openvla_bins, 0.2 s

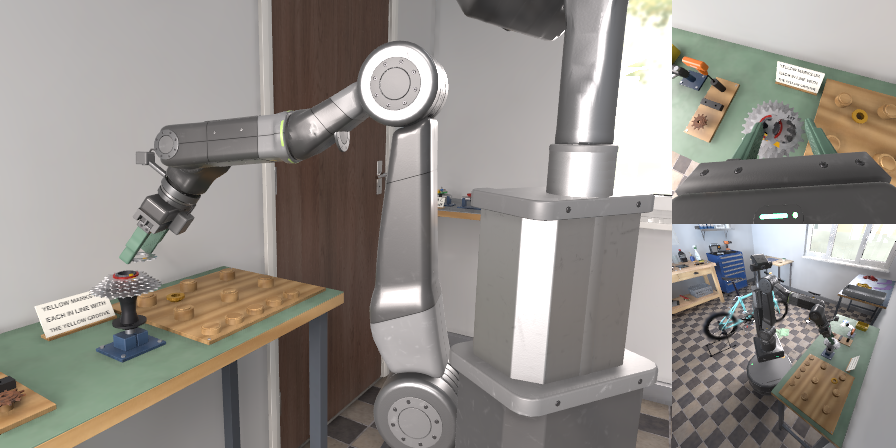R -355 48 879, -61 76 24, 16 -18 97, 59. Base. Camera 381, 0 -98 -19

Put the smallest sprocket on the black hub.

121 134 115 129 109 124 115 128 128 128
